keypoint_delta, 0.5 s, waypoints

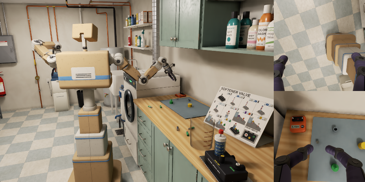R 355 420 1973, 51 84 18, 33 0 -94, 24, tips 0 -20 146, 0 20 146. L -819 367 2116, 0 100 0, 100 0 2, 126, tips 0 75 146, 0 -74 147. Base. Camera 642, -1 26 97, 100 2 0

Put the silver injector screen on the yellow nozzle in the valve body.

R540662523499499496497499505t500499500i500500500 L500500500500500500500500500 B500500500
